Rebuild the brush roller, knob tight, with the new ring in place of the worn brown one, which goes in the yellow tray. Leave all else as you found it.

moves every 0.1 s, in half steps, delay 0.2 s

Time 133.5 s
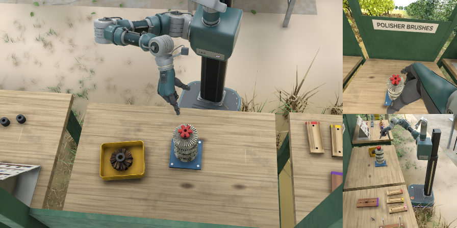C561 R499799431551584481464500407070t515488623i515601625m506544574r490540566l479539560e421788511

hold
hold
hold
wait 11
Rt501499500
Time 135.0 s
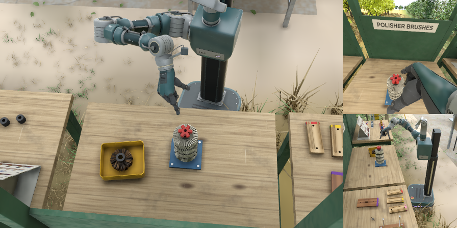C561 R499799431551584481464500407069t515488623i515601625m506544574r490540566l479539560e421788512

hold
Rt500499500
hold
hold
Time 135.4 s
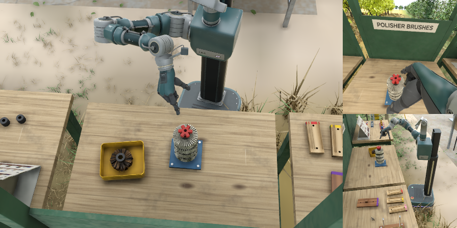C561 R499799431551584481464500407070t516488623i515601625m506544574r490540566l479539560e421788512

hold
hold
hold
hold
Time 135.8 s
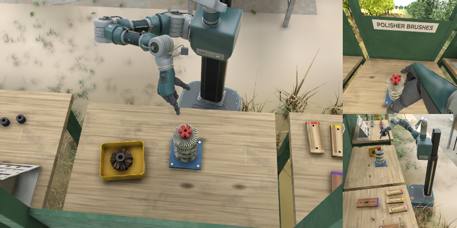C561 R499799431551584481464500407070t515487623i515601625m506544574r490540566l479539560e421788512

hold
hold
hold
hold
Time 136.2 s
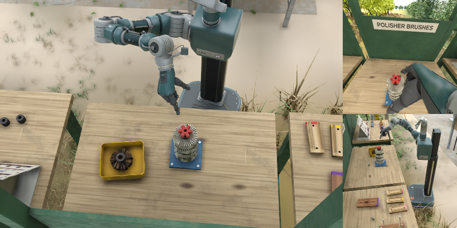C561 R499799431551584481464500407070t515487623i515601625m506544574r490540566l479539560e421788512

done
